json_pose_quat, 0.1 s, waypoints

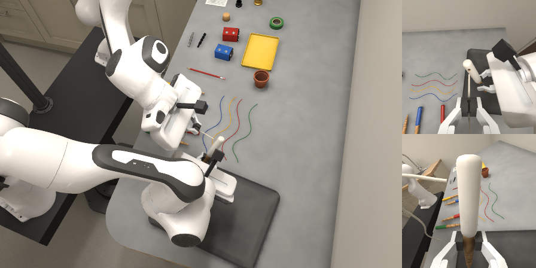R 653 -98 212, -19 91 -37, 91 3 -40, 15. L 610 -63 318, 68 2 -73, 3 -100 0, 2. Camera 846 -472 1124, -23 43 -87, 92 38 -6
{"right": {"position": [0.653, -0.098, 0.212], "rotation": [0.504, -0.652, -0.510, -0.247], "gripper": 0.015}, "left": {"position": [0.610, -0.063, 0.318], "rotation": [0.006, -0.930, -0.015, -0.366], "gripper": 0.002}}

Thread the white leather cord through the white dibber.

{"right": {"position": [0.653, -0.097, 0.212], "rotation": [0.501, -0.652, -0.513, -0.246], "gripper": 0.000}, "left": {"position": [0.615, -0.064, 0.319], "rotation": [0.006, -0.932, -0.013, -0.362], "gripper": 0.006}}
